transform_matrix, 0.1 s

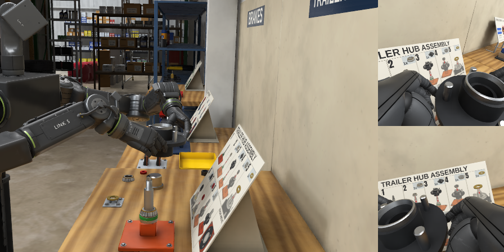R 530 -68 1078, 12 75 -66, 98 -19 -3, 30, tips 4 10 103, 11 69 105, 5 36 61, -8 34 54, -18 33 49. L 549 38 1078, -16 -71 -68, -98 18 4, 31, tips 2 -10 104, 11 -71 105, 5 -37 61, -8 -34 54, -18 -33 49. Base. Camera 872 -1096 1368, -23 95 -21, 97 24 2
right matrix: 0.148 0.982 0.118 0.530 0.640 -0.186 0.746 -0.068 0.754 -0.034 -0.655 1.078; gripper: 0.030; thumb: 0.004 0.010 0.103; index: 0.011 0.069 0.105; middle: 0.005 0.036 0.061; ring: -0.008 0.034 0.054; little: -0.018 0.033 0.049
left matrix: -0.095 -0.983 -0.158 0.549 -0.677 0.181 -0.714 0.038 0.730 0.039 -0.683 1.078; gripper: 0.031; thumb: 0.002 -0.010 0.104; index: 0.011 -0.071 0.105; middle: 0.005 -0.037 0.061; ring: -0.008 -0.034 0.054; little: -0.018 -0.033 0.049
base: 0.000 0.000 0.000

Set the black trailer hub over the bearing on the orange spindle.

right matrix: 0.149 0.982 0.114 0.526 0.638 -0.183 0.748 -0.116 0.756 -0.039 -0.654 1.072; gripper: 0.015; thumb: 0.012 0.015 0.104; index: 0.013 0.064 0.105
left matrix: -0.097 -0.983 -0.153 0.545 -0.675 0.178 -0.716 -0.015 0.732 0.033 -0.681 1.074; gripper: 0.017; thumb: 0.013 -0.019 0.105; index: 0.013 -0.063 0.105; middle: 0.005 -0.037 0.060; little: -0.017 -0.033 0.049
base: 0.000 0.000 0.001
